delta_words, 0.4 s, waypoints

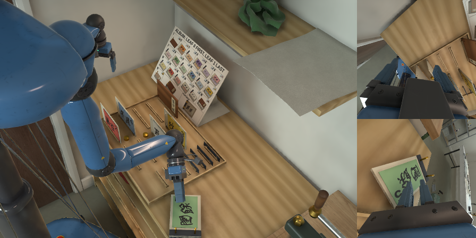R 19 1263 816, 12 60 -79, -21 -76 -62, 20. L -330 1111 1407, 0 100 0, 98 0 -21, 94. Base. Camera 2136, 1 72 70, 100 -1 0

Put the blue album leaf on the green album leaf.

R left 47 down 3 away 94 tipaway 23 cw 11 tipright 4 L right 0
